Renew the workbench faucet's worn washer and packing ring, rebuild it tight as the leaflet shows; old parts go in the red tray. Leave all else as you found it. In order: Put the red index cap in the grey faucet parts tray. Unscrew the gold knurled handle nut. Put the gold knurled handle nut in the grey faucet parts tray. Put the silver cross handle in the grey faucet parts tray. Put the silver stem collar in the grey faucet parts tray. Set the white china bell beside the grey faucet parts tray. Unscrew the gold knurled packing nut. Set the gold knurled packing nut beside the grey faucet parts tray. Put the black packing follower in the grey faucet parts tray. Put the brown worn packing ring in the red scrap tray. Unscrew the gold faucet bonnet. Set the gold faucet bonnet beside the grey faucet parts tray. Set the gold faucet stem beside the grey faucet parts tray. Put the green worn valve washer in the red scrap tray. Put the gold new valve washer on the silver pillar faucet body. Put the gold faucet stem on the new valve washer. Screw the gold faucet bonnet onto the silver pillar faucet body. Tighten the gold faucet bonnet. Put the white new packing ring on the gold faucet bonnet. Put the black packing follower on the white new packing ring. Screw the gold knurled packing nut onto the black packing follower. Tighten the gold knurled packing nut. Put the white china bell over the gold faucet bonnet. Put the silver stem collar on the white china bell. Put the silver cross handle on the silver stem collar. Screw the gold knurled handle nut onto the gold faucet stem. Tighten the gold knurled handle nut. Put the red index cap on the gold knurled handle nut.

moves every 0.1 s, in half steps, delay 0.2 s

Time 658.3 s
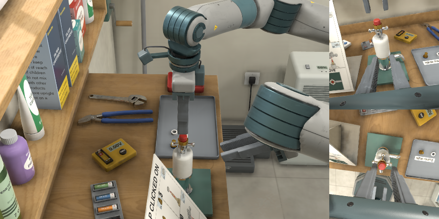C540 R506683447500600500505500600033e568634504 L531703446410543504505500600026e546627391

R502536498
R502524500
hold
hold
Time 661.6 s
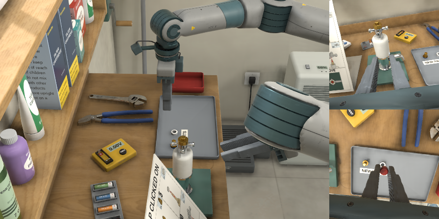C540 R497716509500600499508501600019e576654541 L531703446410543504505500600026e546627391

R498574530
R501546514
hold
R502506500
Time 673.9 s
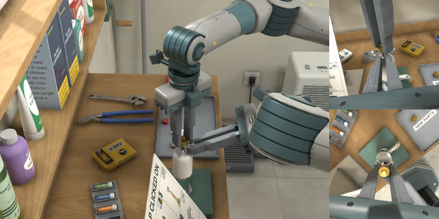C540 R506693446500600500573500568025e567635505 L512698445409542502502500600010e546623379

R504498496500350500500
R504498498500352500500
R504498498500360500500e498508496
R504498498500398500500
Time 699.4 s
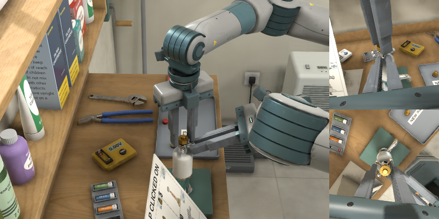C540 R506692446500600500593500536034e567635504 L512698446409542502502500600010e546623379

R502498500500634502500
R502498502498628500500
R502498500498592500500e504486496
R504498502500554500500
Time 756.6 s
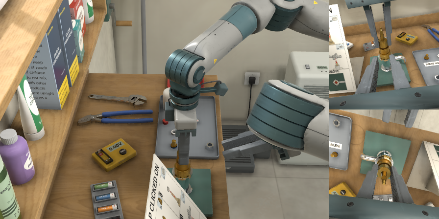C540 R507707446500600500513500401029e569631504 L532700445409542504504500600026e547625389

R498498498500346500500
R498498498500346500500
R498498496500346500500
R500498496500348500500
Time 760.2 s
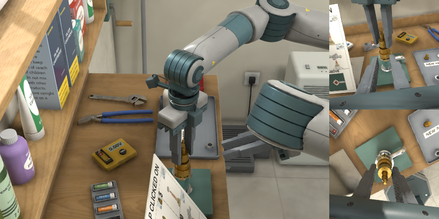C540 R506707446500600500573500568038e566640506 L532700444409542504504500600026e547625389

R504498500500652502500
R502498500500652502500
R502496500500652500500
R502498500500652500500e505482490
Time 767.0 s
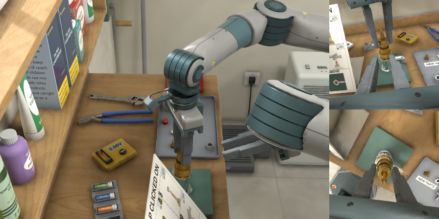C540 R506706446500600500476500597038e566644507 L532700444409542504504500600026e547625389

R502498500500642502500
R504498500500642500500
R502496500500642500500
R502498500500642500500
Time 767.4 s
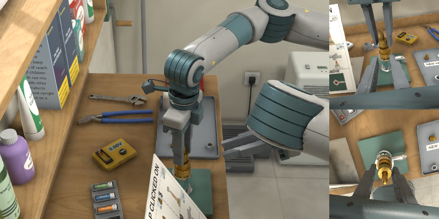C540 R506706446500600500551500586038e566641506 L532700444409542504504500600026e547625389

R502498500500642502500
R504498500500636502500
R504498500500600502500
hold
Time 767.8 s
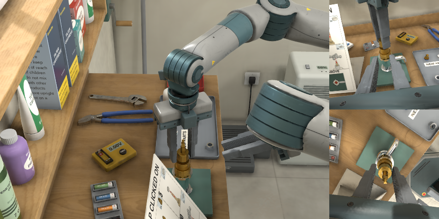C540 R506706446500600500597500526038e567639506 L532700444409542504504500600026e547625389

hold
R502498500498508500462
hold
hold
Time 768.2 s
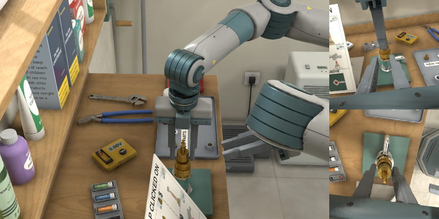C540 R506706446500600500600500492038e567638506 L532700444409542504504500600026e547625389

R500498500500500500500
R500498500500492500500
R500498500500456500500
R500498500500414500500
R500498500500382500500
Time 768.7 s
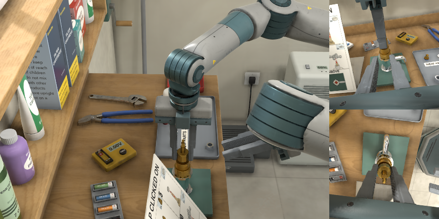C540 R507706446500600500600500492029e567638506 L532700444409542504504500600026e547625389

R500498500500366500500
R500498500500360500500e496512496
R500498500500358500500
R500498500500356500500
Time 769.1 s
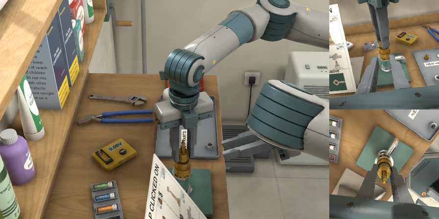C540 R507706446500600500590500544029e567640506 L532700444409542504504500600026e547625389

R500496500500356500500
R500496500500356500500
R500494498500356500500
R500492498500356500500
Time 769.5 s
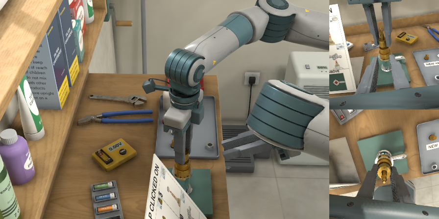C540 R507706446500600500533500594029e566641507 L532700444409542504504500600026e547625389

R500492498500362500500
R500494498500398502500
hold
hold
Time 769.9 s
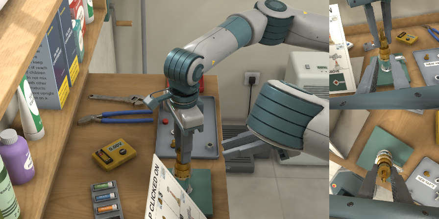C540 R507706446500600500458500591029e566643507 L532700445409542504504500600026e547625389

hold
hold
hold
R502472500500506500500
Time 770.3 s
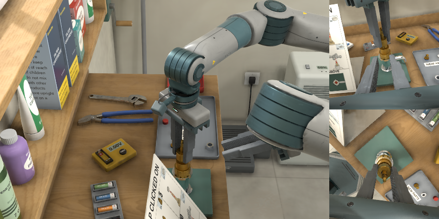C540 R506705446500600500436500577029e566644507 L532700444409542504504500600026e547625389

R502446500500514500500
R502412500500522500500
R504396502500528500500
R507400513500532500500
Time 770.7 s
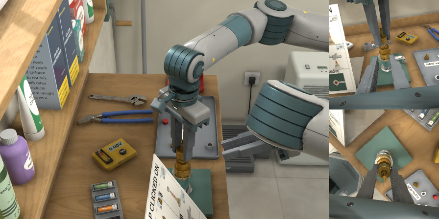C540 R506702446500600500438500579029e566642506 L532700444409542504504500600026e547625389

R512418529500536500500
R517450560500536500500
R525480590500536500500e522486582
R531510615500536500500e527500609
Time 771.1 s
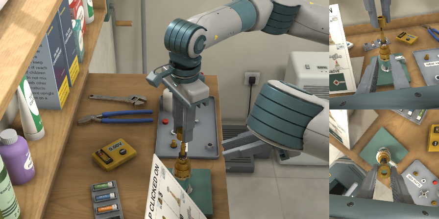C540 R507687447500600500452500588029e568634506 L532700444409542504504500600026e547625389

R536530627500536498500
R538546629500536498500
R536556627500536498500
R536562627500536498500
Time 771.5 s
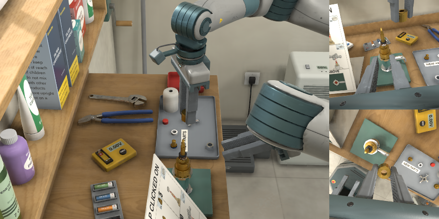C540 R511687463499600500471500596029e572632521 L532700444409542504504500600026e547625389

R534566625500536500500
R534568623500536500500
R534570623500536500500
R534572621500536500500e555538591
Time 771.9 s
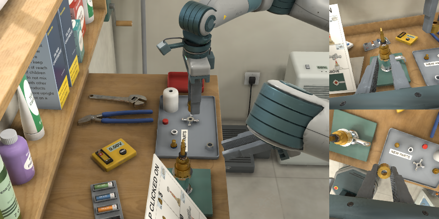C540 R516696484500600500490500600029e579638540 L532700445409542504504500600026e547625389

R535574619500536498500
R533574619500536500500
R533576617500536500500
R533578617500536500500
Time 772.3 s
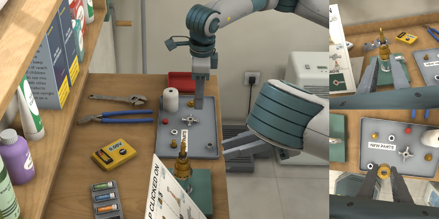C540 R521708503499600500510500599029e588644556 L532700445409542504504500600026e547624389

R533578617502536500500
R533576613502532500500
R530572607502526500500
R525560588500518500500
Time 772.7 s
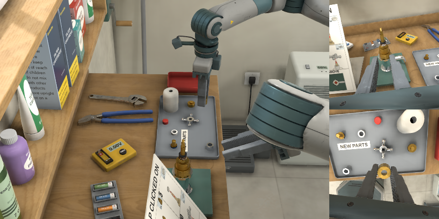C540 R526721522500600499530501595029e598651568 L532700445409542504504500600026e547625389

R519546566
R513526539
R509512519
Re500498500
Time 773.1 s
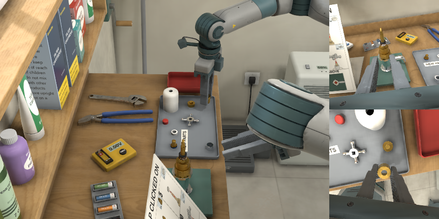C540 R530732538500600499541501591029e606657575 L532700445409542504504500600026e547625389

hold
hold
hold
R500496498
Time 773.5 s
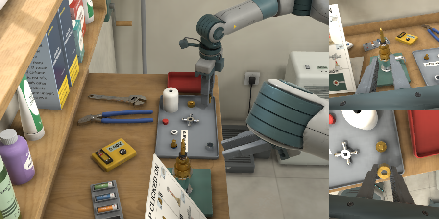C540 R530734540500600500541500591029e608658576 L532700445409542504504500600026e547624389

R500498498
R500500498
R500504498
R502506498
R502508498
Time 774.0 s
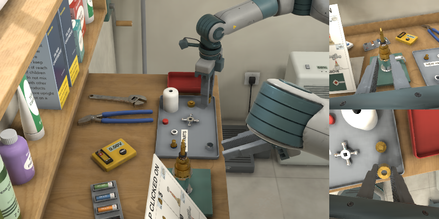C540 R530734540500600500541500591029e607657576 L532700445409542504504500600026e547624389

R502510498
R502510498
R500510498
R500510496
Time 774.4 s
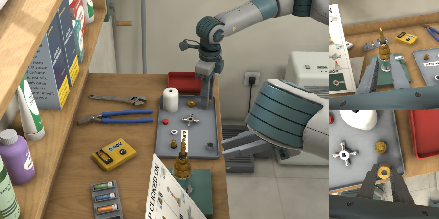C540 R530736541500600500541500591029e607658576 L532700445409542504504500600026e547624389

R500510496
R502512498
R502510498
R502508498
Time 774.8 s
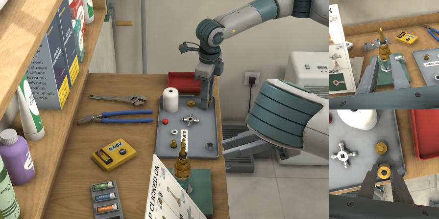C540 R530738540500600500541500591029e607659576 L532700445409542504504500600026e547624389

hold
hold
hold
hold
R502498498500500500513
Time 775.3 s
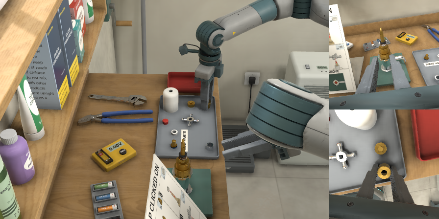C540 R530739540500600500541500591029e607660576 L532700445409542504504500600026e547624389

hold
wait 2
R502492498
R502470498
R500442494
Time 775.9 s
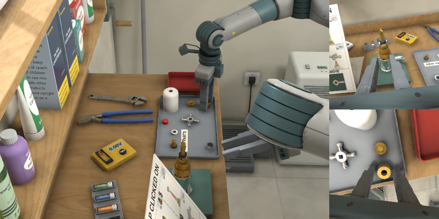C540 R530739540500600500541500591042e607660576 L532700445409542504504500600026e547624389

R496412478
R492392455
R484388426502496500500
R479392406502492498490e448442450
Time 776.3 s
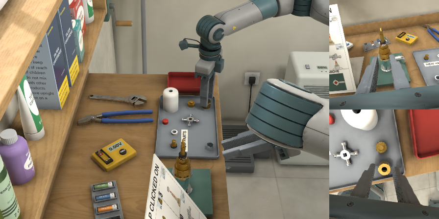C540 R530733540500600500542501591042e607657576 L532700445409542504504500600026e547624389

R475400388500488498500
R472408379500484500500
R470416371500482500500
R470424369500482500500
